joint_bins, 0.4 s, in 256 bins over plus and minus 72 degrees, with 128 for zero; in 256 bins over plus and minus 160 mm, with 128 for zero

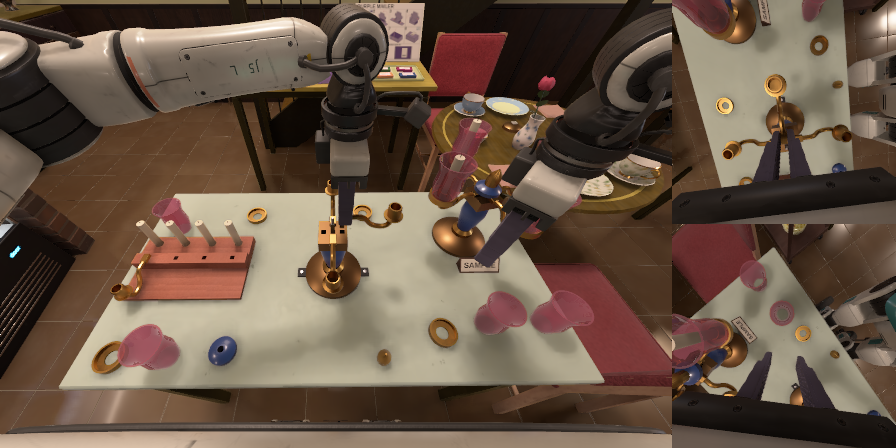R joints 101 62 -88 122 -79 97 -164, 370 -253 227, 0 0 -100, -71 71 0, 45. L joints 99 9 -90 84 -81 93 -15, 450 -17 218, 0 0 -100, -100 0 0, 13. Torso joints 346. Base. Head 0 50. Camera 147 0 551, 64 0 -77, 0 -100 0

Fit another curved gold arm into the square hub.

128 128 128 128 128 128 128 89 128 128 128 128 128 128 128 0 128 128 128 128 128 128
